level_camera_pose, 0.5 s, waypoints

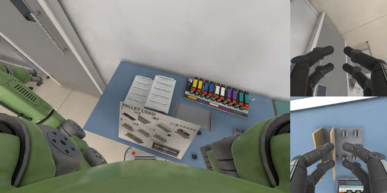R 668 703 84, 0 100 1, -95 -1 31, 14, tips 18 -15 147, 18 15 146, -18 14 146, -18 -15 147. L -519 440 303, -32 87 38, -76 0 -65, 17, tips 18 16 146, 18 -17 147, -18 -17 146, -18 16 146. Base. Head 0 62. Camera 824, 0 88 47, 100 0 0
R667676271500600501405499531014t500500500i500500500m500500500r500500500 L370610326468587538424500435017t500500500i500500500m500500500r500500500 B500500500 E500500

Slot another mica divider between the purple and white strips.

R669676266500600500405500531014i500500501 E501500
